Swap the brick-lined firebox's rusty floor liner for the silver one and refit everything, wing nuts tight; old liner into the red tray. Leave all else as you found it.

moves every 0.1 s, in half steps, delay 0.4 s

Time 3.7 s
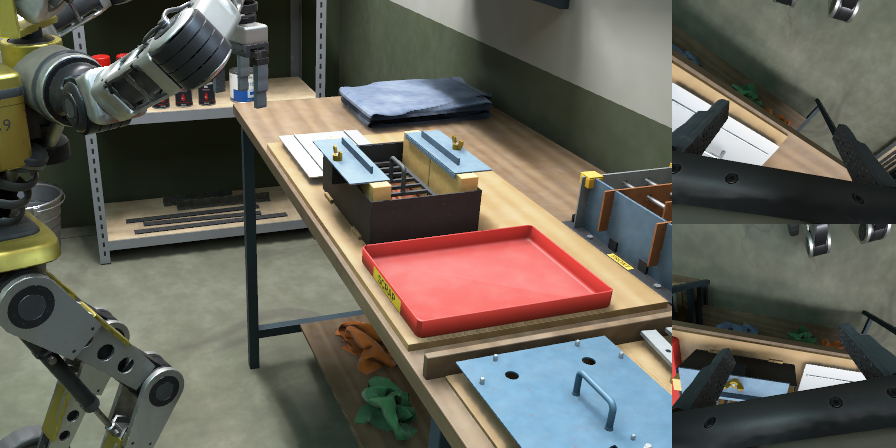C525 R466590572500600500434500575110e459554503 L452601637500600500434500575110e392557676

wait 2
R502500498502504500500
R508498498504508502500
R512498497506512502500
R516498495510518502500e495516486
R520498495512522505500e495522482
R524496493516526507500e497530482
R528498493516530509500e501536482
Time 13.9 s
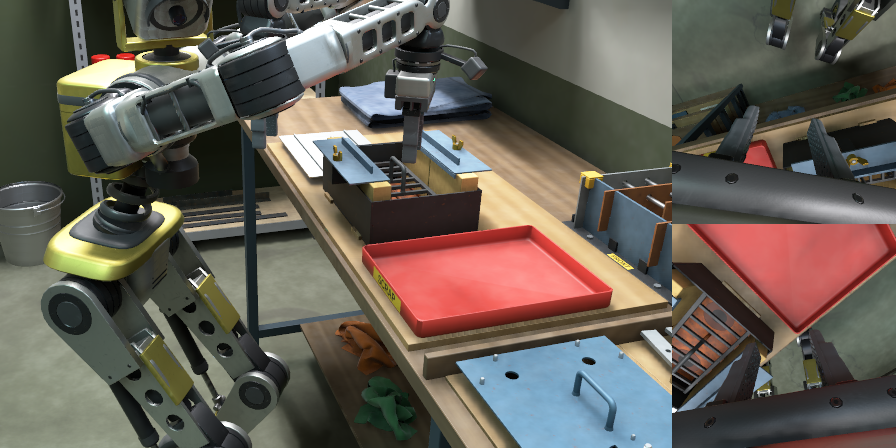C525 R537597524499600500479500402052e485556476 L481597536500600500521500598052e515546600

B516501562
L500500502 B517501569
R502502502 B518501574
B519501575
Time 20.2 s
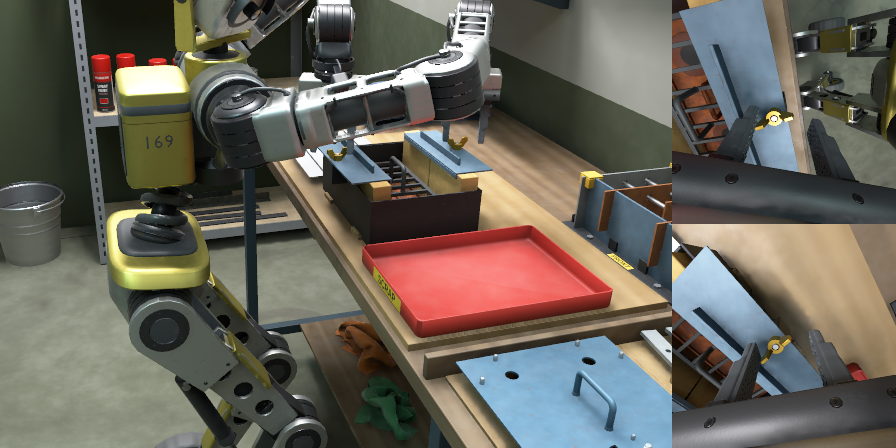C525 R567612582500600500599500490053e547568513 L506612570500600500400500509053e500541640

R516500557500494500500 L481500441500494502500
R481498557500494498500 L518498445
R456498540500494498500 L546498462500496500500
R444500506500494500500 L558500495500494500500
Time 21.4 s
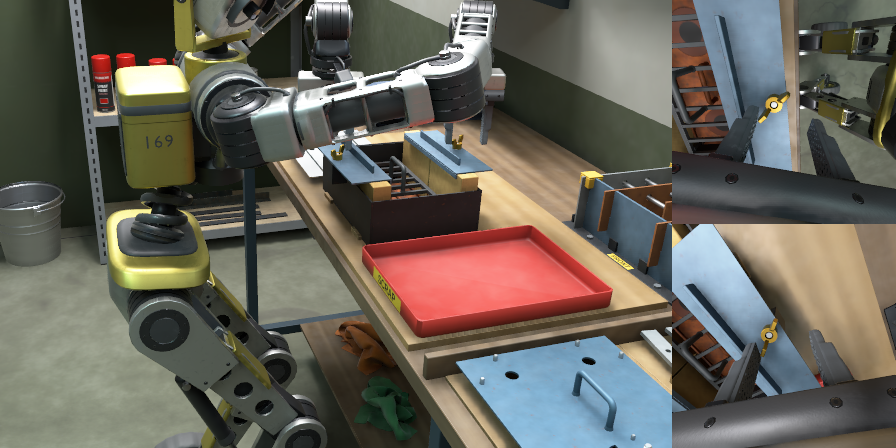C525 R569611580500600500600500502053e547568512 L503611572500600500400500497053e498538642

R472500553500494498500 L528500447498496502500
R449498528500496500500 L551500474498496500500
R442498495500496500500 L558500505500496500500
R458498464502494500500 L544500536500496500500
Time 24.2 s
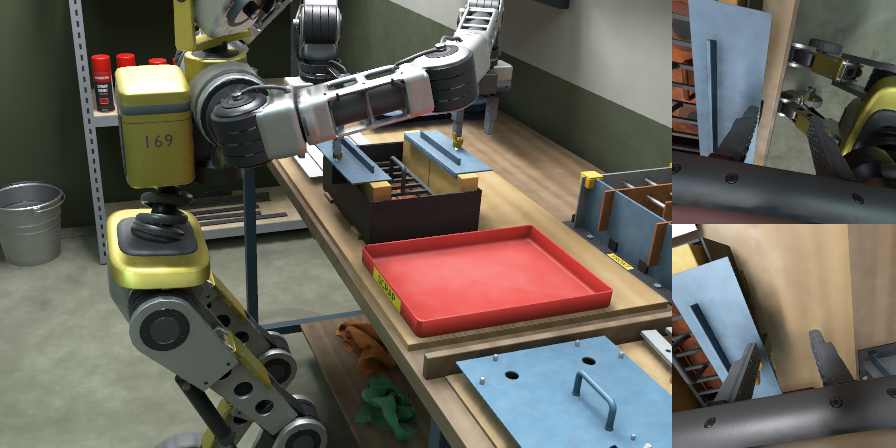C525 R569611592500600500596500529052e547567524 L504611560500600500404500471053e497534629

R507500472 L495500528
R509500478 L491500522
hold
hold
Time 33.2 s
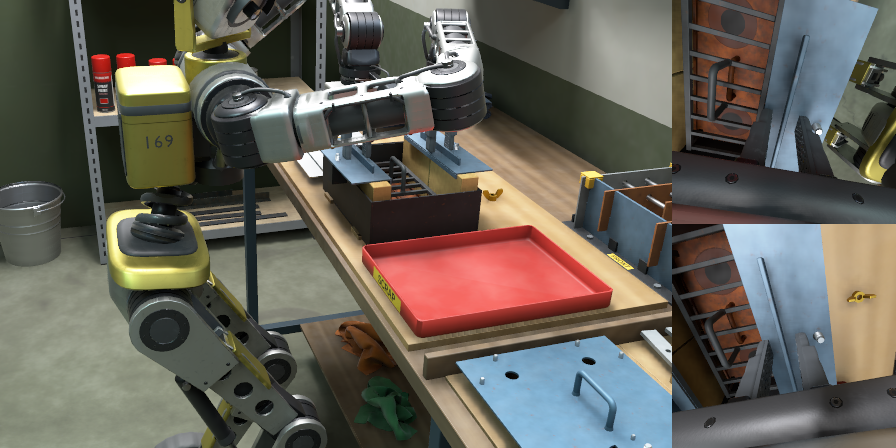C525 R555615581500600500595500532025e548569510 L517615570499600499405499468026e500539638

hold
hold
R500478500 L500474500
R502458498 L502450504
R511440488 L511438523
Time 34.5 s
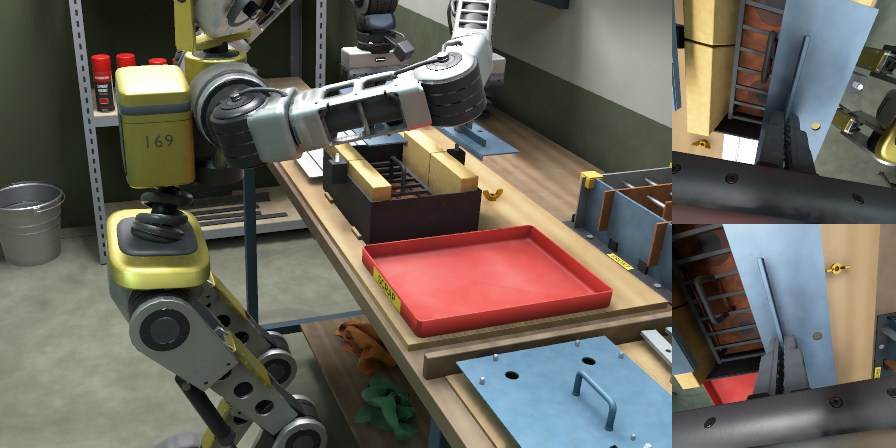C525 R565603570498600500595502532004e546566505 L526603587502600500405501469004e495538650

R563498425498500504500e497504486 L552496600502500494500e480522545
R563496423498500504500e494492492 L552498600502500494500e482522539
R565496423498502504500e496490502 L552498600502500496500e487524533
R565498425498502504500e502496510 L552498600502500496500e489522528
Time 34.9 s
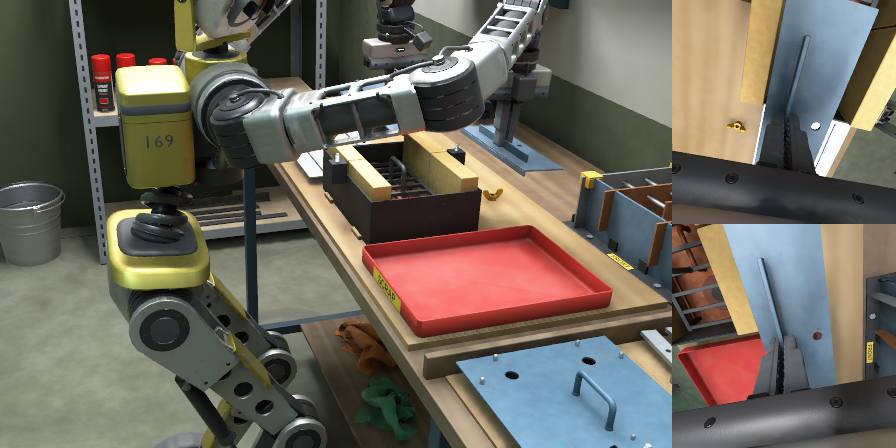C525 R581603552494600498595506531004e543566496 L539603611504600501405505470004e490544666

R563502427 L552500600502500496500e493522524
R561518429498500502500 L550508598502502496500e497524520
R557536434 L548522594500502496500e503528516
R546560450 L544546584500500496500e507534514
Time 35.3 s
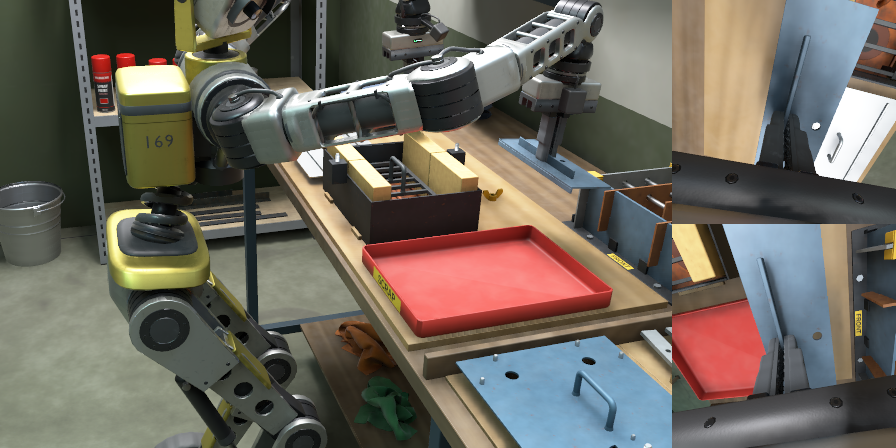C525 R595603535490599498595510530004e543565496 L550604633508600502405508470004e487549673

R532578463 L539566574e511540513
R517592481500500500500 L526586553e513544513
R506596492 L517598533e514544511
R500590500 L507602514e512542509
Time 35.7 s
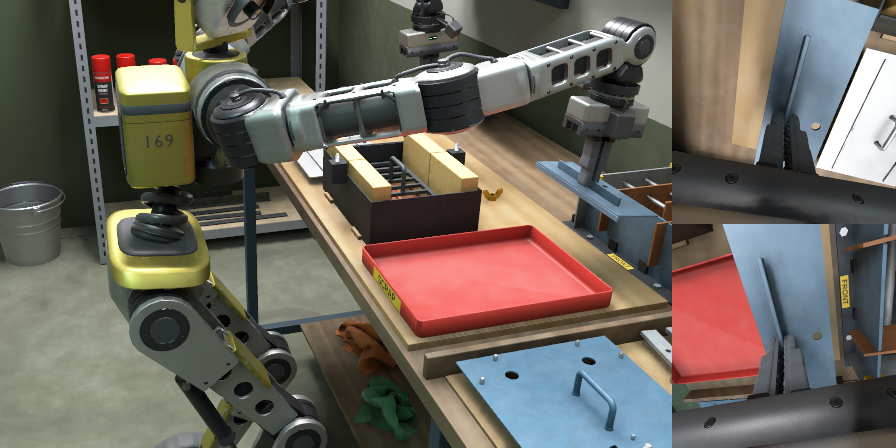C525 R606609522489599497595512530004e545567499 L559608651510599502405510471004e486554676

R500580500 L502594504e512538505
R500558502 L498570498
R500534500 L498542498
R498512500 L498516498
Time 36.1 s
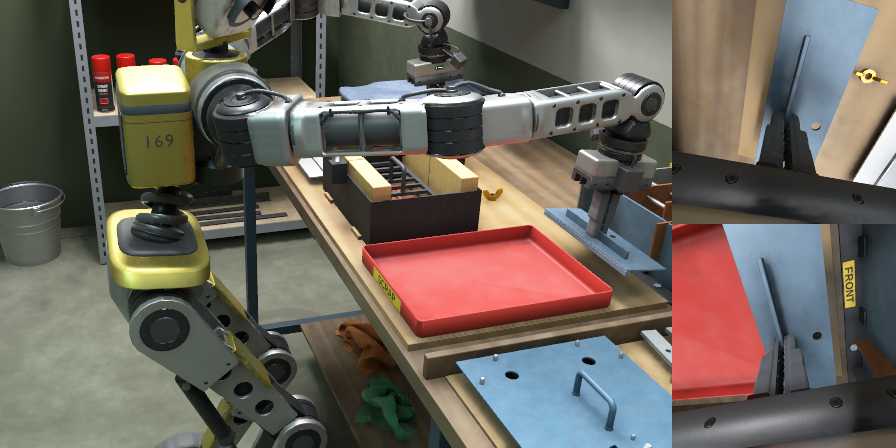C525 R609629519489599497595512530004e547576499 L565627661511599503405511471004e489563679

hold
hold
R500504500500500500522 L498506498500500500522
hold
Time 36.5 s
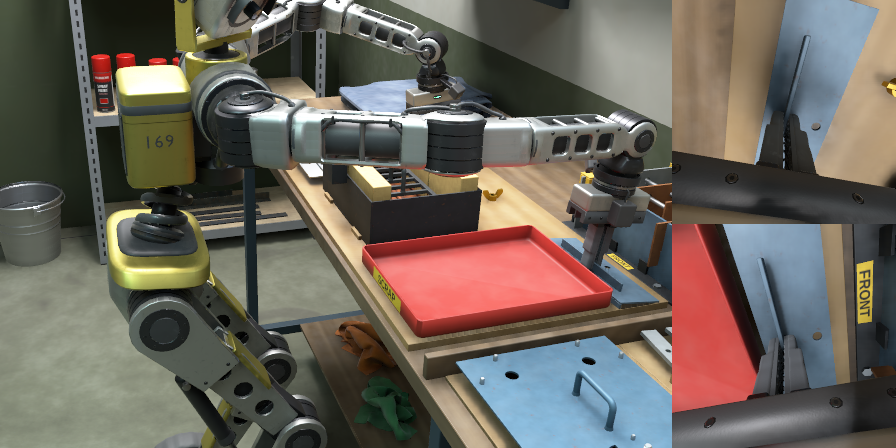C525 R609640519489599497595512530004e547582498 L565640662511599503405511471004e491570680

hold
hold
R500496500 L500500502
R500478500 L500484502
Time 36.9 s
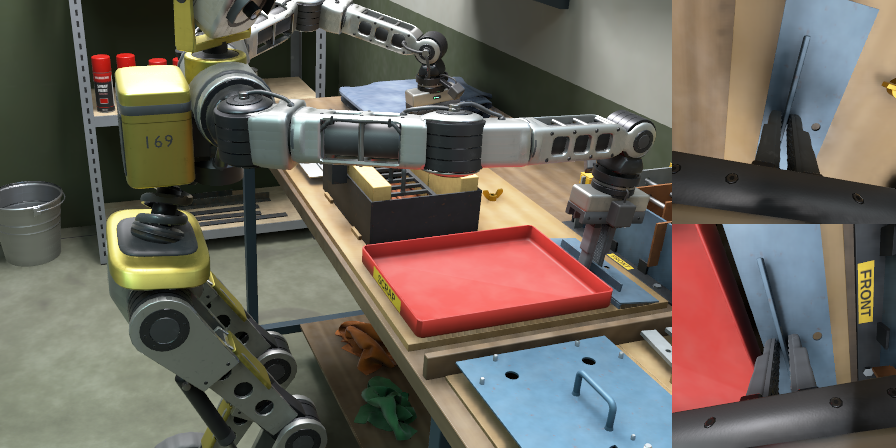C525 R609641519489599497595511530025e547582498 L565641661511599503405512471023e491570680

R500452500 L500460500
R500422500 L500430500
R500404500500500500522 L500412500500500500522
R500396502 L500402500
R496398504500502500500 L498404498
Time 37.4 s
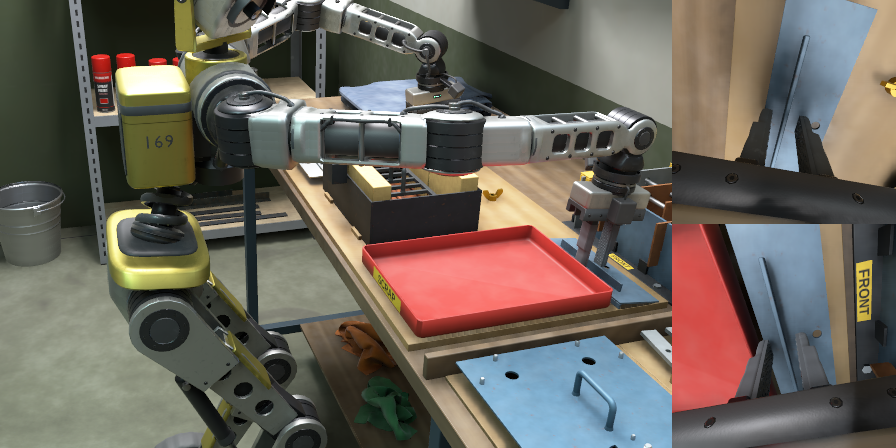C525 R609638519489599497595512530026e547582497 L565639662511599503405512471026e491569680

R483414515498514500500 L494412492
R467438531496532500500 L485426477e491462488
R454468544494558496500e480460465 L470456455500500502500
R448490552492580494500e476456463 L457482434500500504500
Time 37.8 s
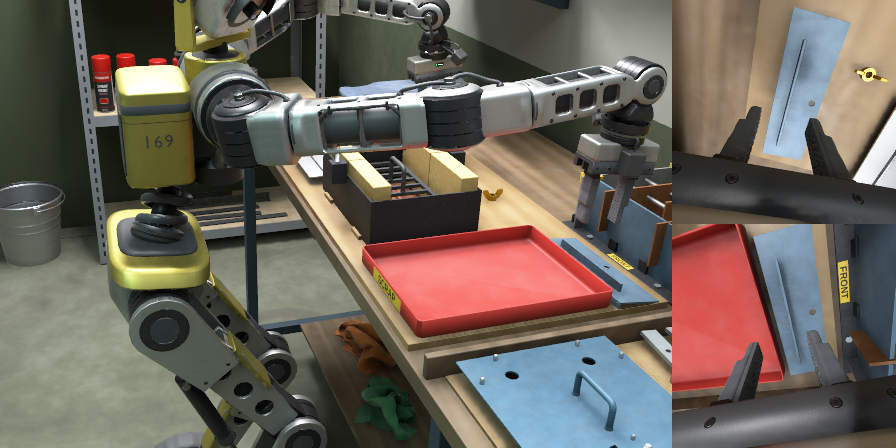C525 R609618519489599497595511529048e547574500 L565620662511599503405512471048e489563679

R446500552492592496500 L447496424
R450502550494596496500 L445498422498500504500
R454500544494596496500 L446500420498500504500
R456500542494596494500 L444500417498500504500
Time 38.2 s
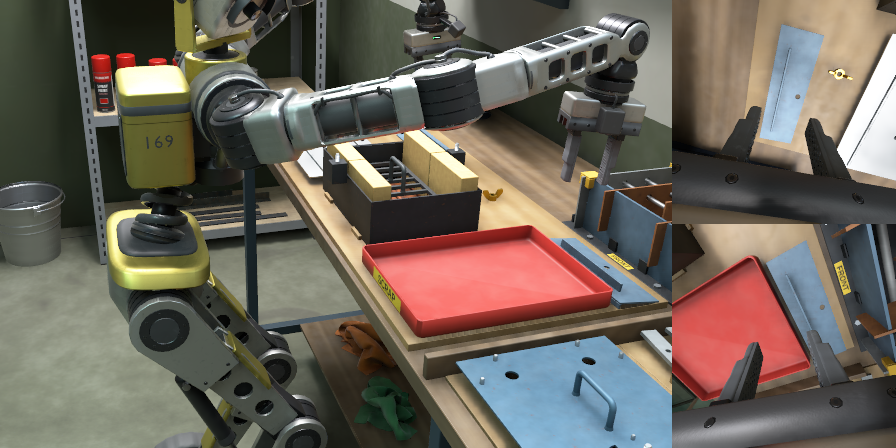C525 R600606527491600497599509491048e542563496 L559607653510599503405511471048e486554677

R456500542494598494500e488480491 L444500417498500504500
R458500542496598496500e488478495 L444500419498500506500
R460500540496598496500e490478500 L444498417498500506500
R460500540496598496500e492482502 L446500418498500506500
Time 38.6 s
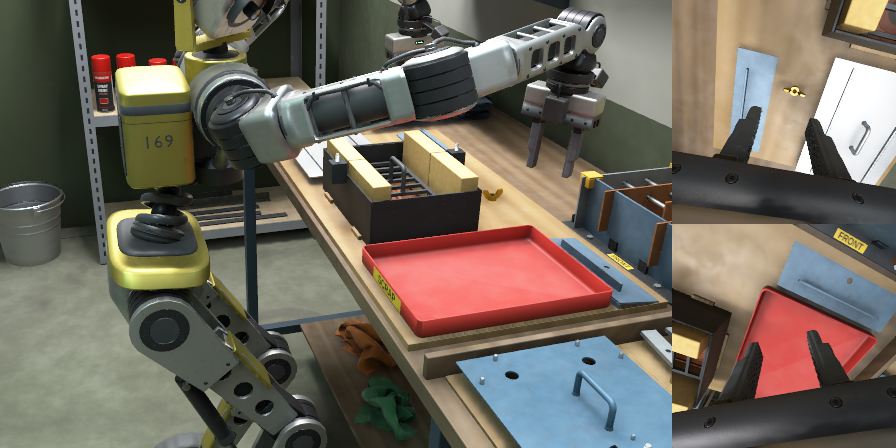C525 R590606537493600498570503429048e540560492 L547607635508600502405508470048e484551677

R458500540496598496500e494486504 L446500418
R458500542498598496500 L444500419498500504500
R456500544498596496500 L444498419498500506500e514472459
R454500544498596496500 L446498420
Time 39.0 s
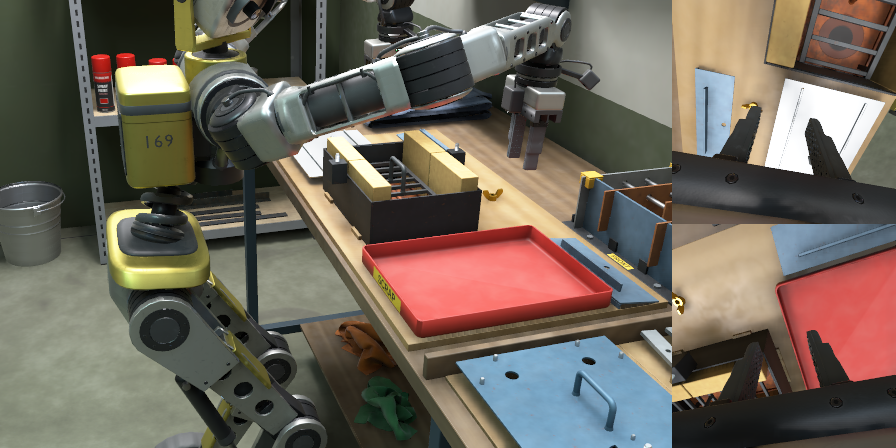C525 R581606546495600498507499400048e538555491 L535607618505600501405505470048e486547672

R450500548500598496500 L446500418498500504500
R446500554500596496500 L445500422
R450498550500580498500 L455500436
R458498540502558498500 L468500453500502502500
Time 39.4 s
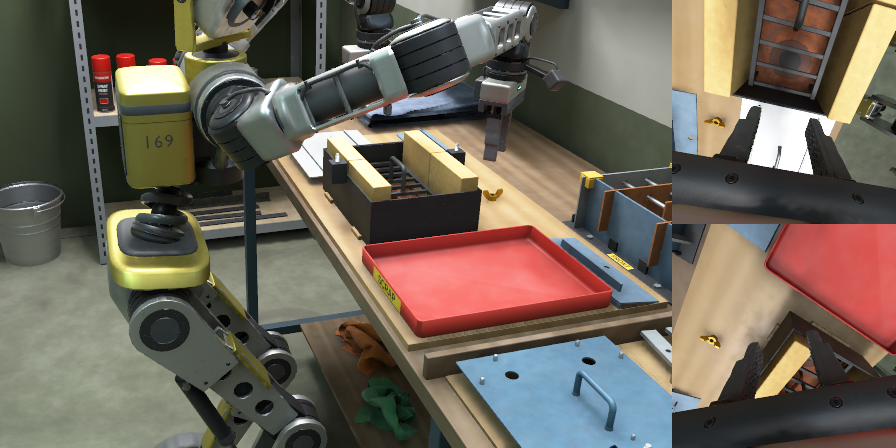C525 R573607554498600499448498415048e537553493 L525607603502600501405502470048e488543666

R475500525502532500500 L483500473
hold
L500500500
R502500498500500500500
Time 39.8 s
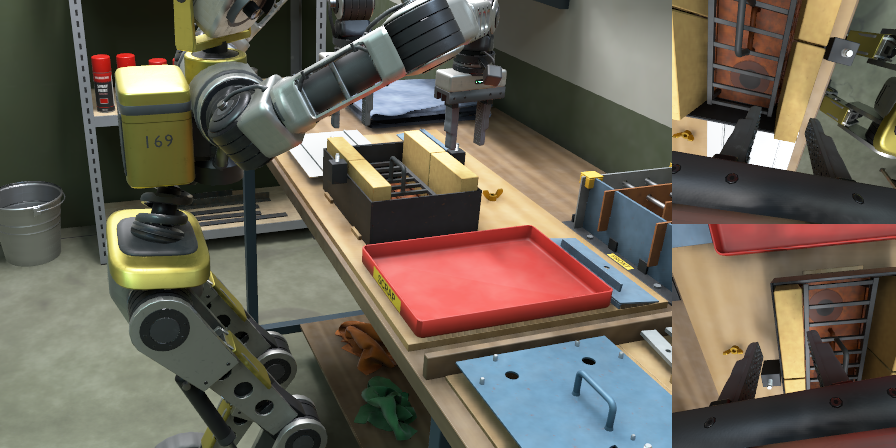C525 R562606564500600500408500462048e535546498 L514607588500600500405500470048e491538656

R500502498 L500502500
R500516500e500500502 L500514500500498500500
R500532500e504504504 L500532500
R500550500 L502552500
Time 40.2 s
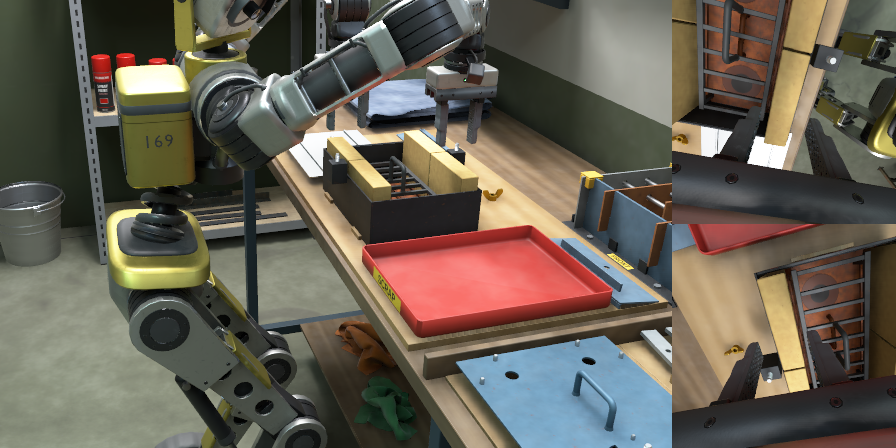C525 R560606566500600500405500470048e534545499 L513607586500600500404500471048e492537653

R500562500 L502562500e516514491
R500554500 L500552498e512510491
R500534498500498500500 L498532498e508506494
R500514500 L498516500
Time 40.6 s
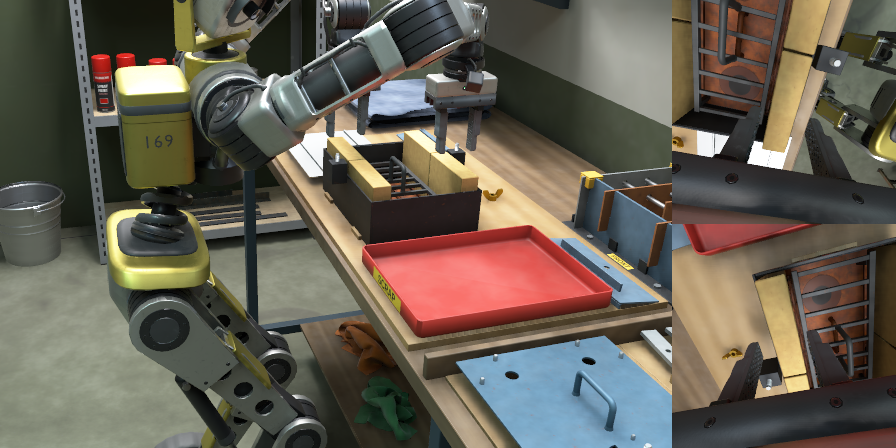C525 R560611566500600500405500470048e535545500 L513611585500600500405500470048e493538653

R500506500
hold
R500500500500500500460 L500498500498500500460
R500500500500500500460 L500498500498500500460
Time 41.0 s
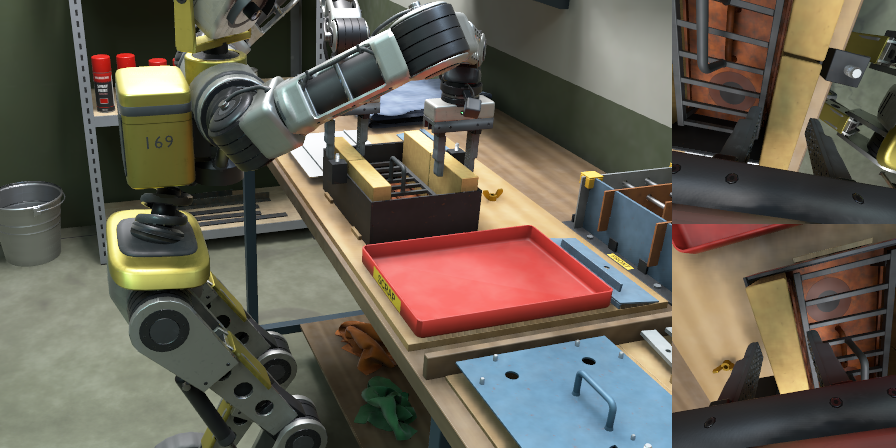C525 R560621566500600500405500470048e537549500 L513621585500600500405500470048e496540651

R500500500500500500469 L500500500500500500469
hold
hold
hold
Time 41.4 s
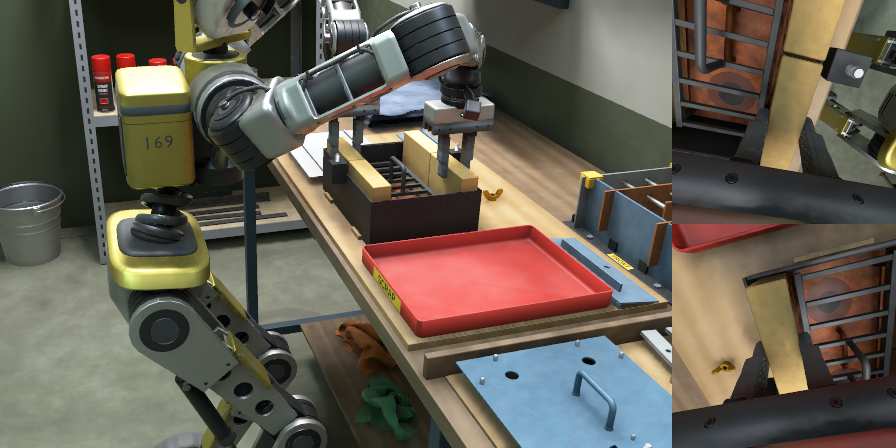C525 R560621566500600500405500469031e537549500 L513621585500600499405500470031e496541651

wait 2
R500486500 L500476500
R500470500 L500450500
R500444502 L502416498
R500426502 L500394500
R500412502 L504386502e466470508
R500412500 L510396508e470474507
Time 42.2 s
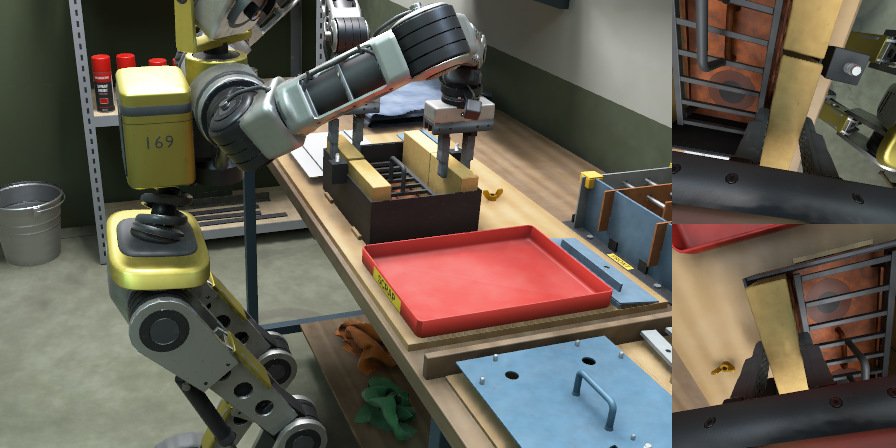C525 R560620566500600500405499469032e537549500 L513618585499600500405499470032e496540651

R502416500 L531424525e483490513
R508424500 L556456545e497508520
R526438503 L578480555e507520520
R544456504 L588492556e515524515
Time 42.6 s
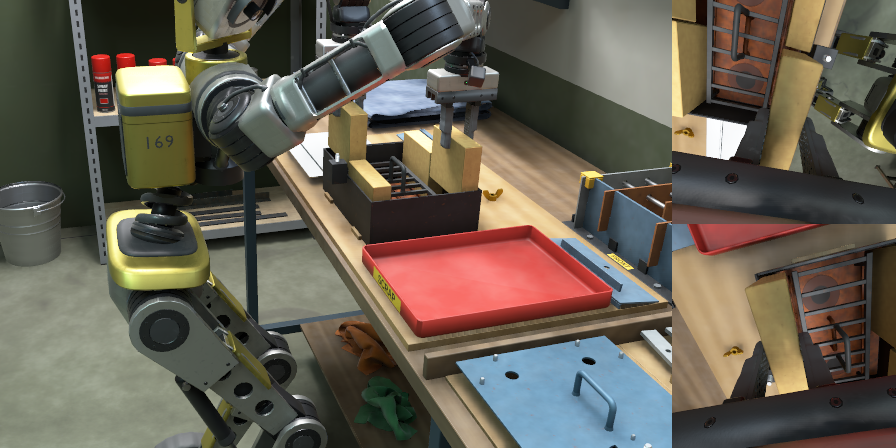C525 R560605566500600500405500469032e534545500 L514598586499600500405499470032e490536653

R562476505 L594496546e526524501
R572490507 L598498538e533524487
R578496507 L601496532e537524476
R576498505500502500500 L601496532e539526468
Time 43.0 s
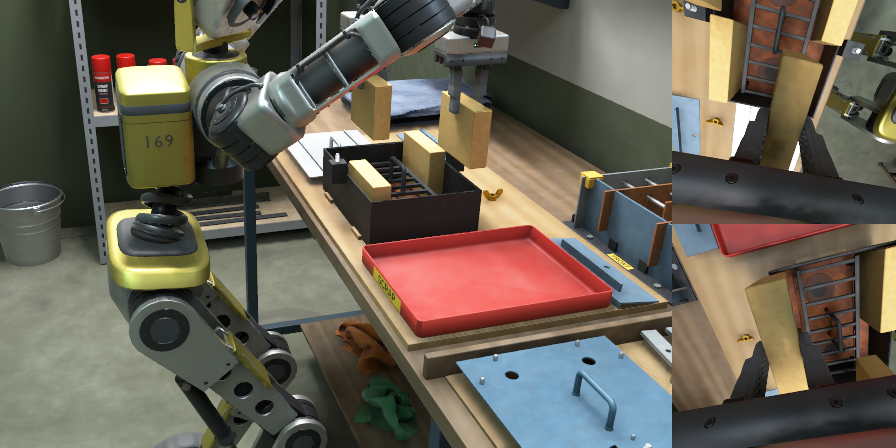C525 R564591567500600500405500469032e532541501 L526590595499600499405499470032e489536657

R572502505 L601496530e542526460
R564512505 L601496528e542528450
R544530502 L597496528e543532440
R522546499 L589498526e543536430
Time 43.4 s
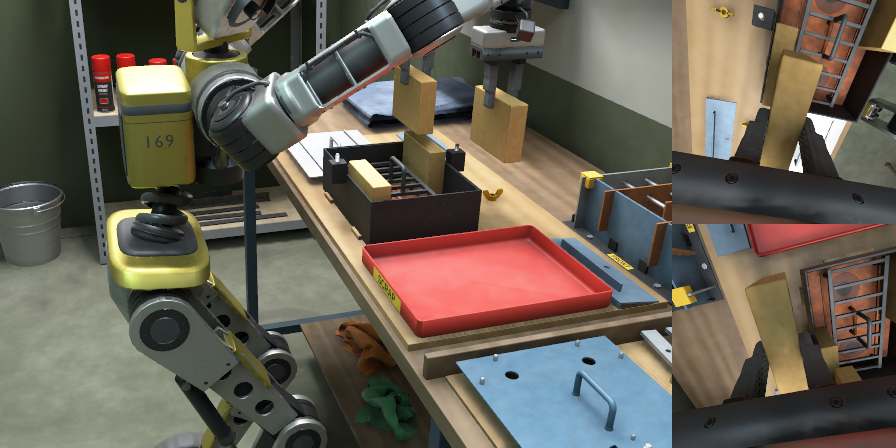C525 R580590568499600500405499469032e536543510 L547590604499600499405499470032e495542655

R508558498 L571520519e539540440
R502566500 L552548512e530542465
R498572500 L530576507e518540499
R498572500 L510592502e509536524
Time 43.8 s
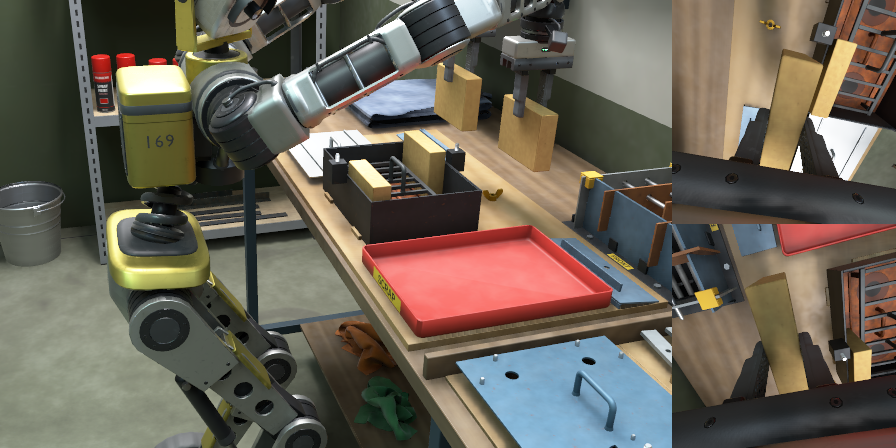C525 R591596569499600500405499470032e540549519 L568590611499600499405499470032e504548645

R496562500 L498596496e507534530
R496548500 L496590496e507532524
R498534498 L498568498e505526514
R498522500 L496544500e504518508
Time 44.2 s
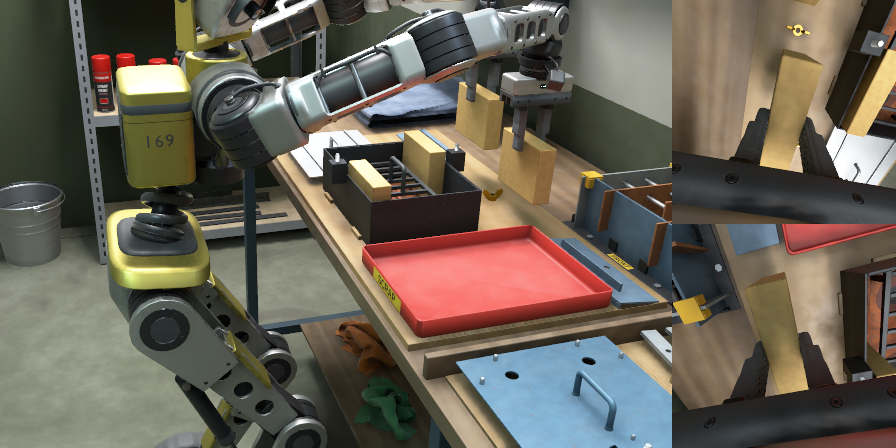C525 R592611569500600500405500470032e543554516 L578603614500600500405500470032e511557638

R496508500 L498518500e500508504
R498498500 L498502500e500500500
hold
hold
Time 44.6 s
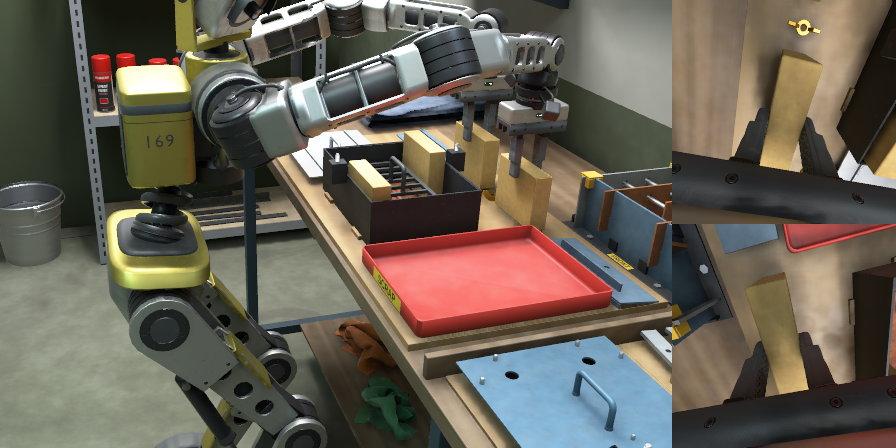C525 R592623569499600500405499470032e545559515 L578622613500600500405500470032e513565644

R498502500500500500512 L498504498500500500512
hold
hold
hold
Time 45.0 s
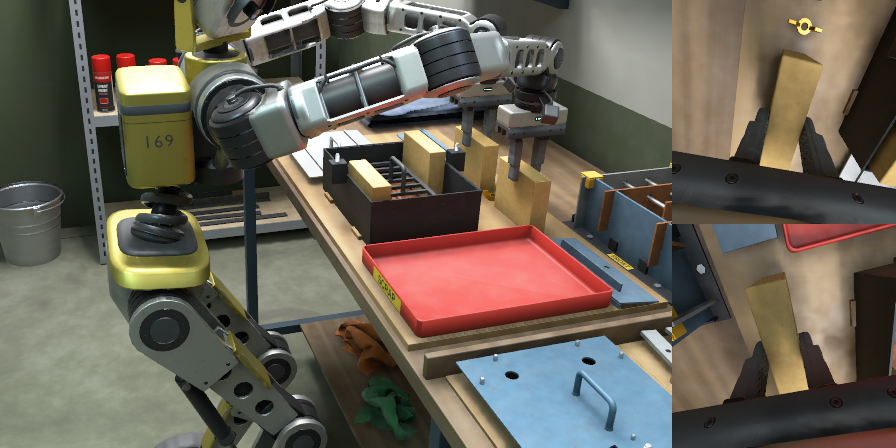C525 R592623569500600500405500470032e545559515 L578623613500600500405500470032e513565644

R500494500 L500496502
R500468500 L500486502
R496442500 L500472500
R486424497 L500456498
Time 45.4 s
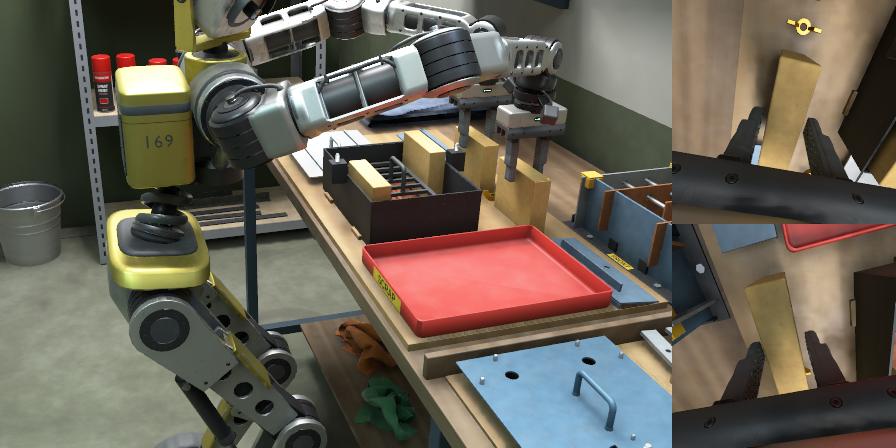C525 R592623569500600500405500470044e545559515 L578624613500600500405500470044e513566644

R466426493500500500504 L498446498
R433452485 L492442496
R403480480 L482448491500500500504
R389496477e465466430 L469464483
